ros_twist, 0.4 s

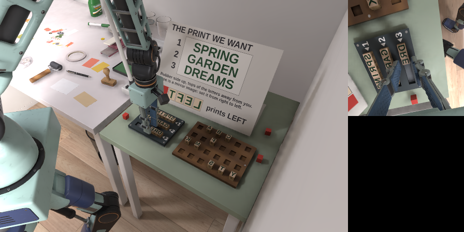R 353 220 49, 0 0 -100, -71 -71 0, 28. Base. Camera 316 -364 673, 14 69 -71, 98 -21 -1

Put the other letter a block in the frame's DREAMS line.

twist: {linear: {x: 0.061, y: -0.011, z: 0.041}, angular: {x: 0.00, y: 0.00, z: 0.00}}
gripper: {position: 0.028}
cmd_vel: {linear: {x: 0.000, y: 0.000}, angular: {z: 0.000}}
